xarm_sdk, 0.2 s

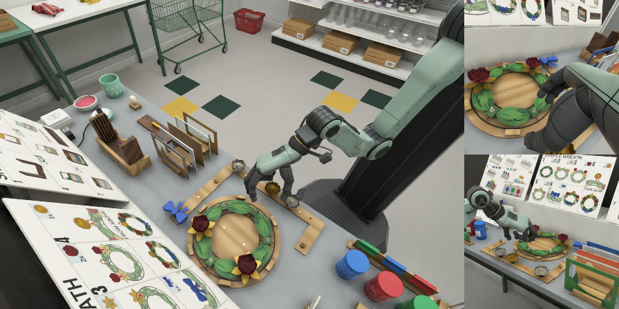R 639 -35 88, 22 32 -92, 83 -56 0, 70, tips 20 12 149, 31 101 150, 9 101 150, -13 48 79. Camera 933 227 711, -34 -56 -76, -86 52 1
arm.set_servo_cartesian([639.1, -34.9, 88.4, 179.8, -22.5, 55.9])
arm.set_gripper_position(513)
arm.move_thumb(19.6, 12.0, 148.5)
arm.move_index(30.8, 100.7, 150.0)
arm.move_middle(8.5, 100.5, 149.7)
arm.move_ring(-13.0, 48.1, 79.4)

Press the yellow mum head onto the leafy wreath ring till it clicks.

arm.set_servo_cartesian([599.2, -65.1, 84.2, 179.8, -22.0, 53.4])
arm.set_gripper_position(515)
arm.move_thumb(19.2, 12.0, 148.5)
arm.move_index(30.8, 101.0, 150.0)
arm.move_middle(8.5, 99.9, 149.8)
arm.move_ring(-13.0, 48.0, 79.4)
